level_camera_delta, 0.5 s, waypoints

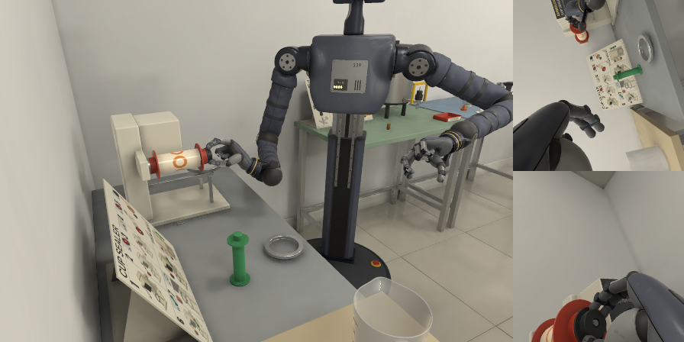R -156 394 1041, -90 -1 -43, -25 -80 55, 28, tips 14 25 124, 24 68 125, 6 68 125, -10 43 56, -22 41 51. L 439 388 840, -31 35 -88, 95 12 -29, 58, tips 15 -10 124, 24 -83 125, 7 -83 125, -10 -40 66, -21 -39 59. Base. Camera 634, -1 40 92, 100 2 0

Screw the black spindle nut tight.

R500499500401501453485t502508498i499495498m500497498r500499500l501500500 L500500500500500500501t500500500i500500500m500500500r500500500l499500500 B500500500
